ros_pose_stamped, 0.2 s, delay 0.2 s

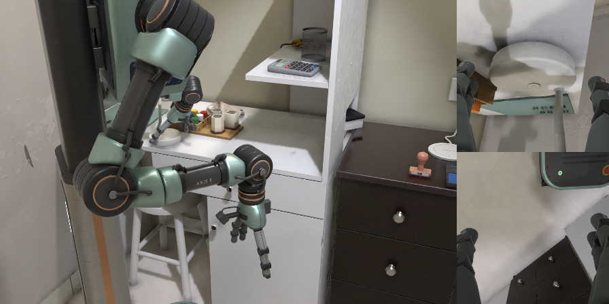R 203 -260 763, 0 0 -100, 0 100 0, 126, tips 0 -75 146, 12 74 147, -12 74 147. L 235 463 786, -21 53 -82, -93 -37 0, 126, tips 0 75 145, 12 -74 147, -12 -74 147. Base. Camera -208 -1080 1462, 36 83 -43, 91 -41 -2
right_pose: {position: {x: 0.2033, y: -0.2597, z: 0.7626}, orientation: {x: 0.000, y: -1.000, z: 0.000, w: 0.000}}
right_gripper: {position: 0.1261}
right_thumb: {thumb_x: 0.0000, thumb_y: -0.0749, thumb_z: 0.1456}
right_index: {index_x: 0.0115, index_y: 0.0736, index_z: 0.1467}
right_middle: {middle_x: -0.0115, middle_y: 0.0736, middle_z: 0.1467}
left_pose: {position: {x: 0.2350, y: 0.4630, z: 0.7862}, orientation: {x: -0.790, y: 0.535, z: 0.247, w: 0.170}}
left_gripper: {position: 0.1261}
left_thumb: {thumb_x: 0.0000, thumb_y: 0.0752, thumb_z: 0.1455}
left_index: {index_x: 0.0115, index_y: -0.0740, index_z: 0.1469}
left_middle: {middle_x: -0.0115, middle_y: -0.0738, middle_z: 0.1466}
base: {forward: 0.0000, left: 0.0000, turn_left: 0.000}

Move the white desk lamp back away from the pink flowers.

right_pose: {position: {x: 0.2034, y: -0.2599, z: 0.7625}, orientation: {x: 0.000, y: -1.000, z: 0.001, w: 0.000}}
left_pose: {position: {x: 0.2485, y: 0.3966, z: 0.7969}, orientation: {x: -0.808, y: 0.548, z: 0.181, w: 0.121}}
left_gripper: {position: 0.1029}
left_thumb: {thumb_x: 0.0000, thumb_y: 0.0607, thumb_z: 0.1453}
left_index: {index_x: 0.0115, index_y: -0.0604, index_z: 0.1466}
left_middle: {middle_x: -0.0115, middle_y: -0.0591, middle_z: 0.1464}
base: {forward: 0.0000, left: 0.0001, turn_left: 0.000}
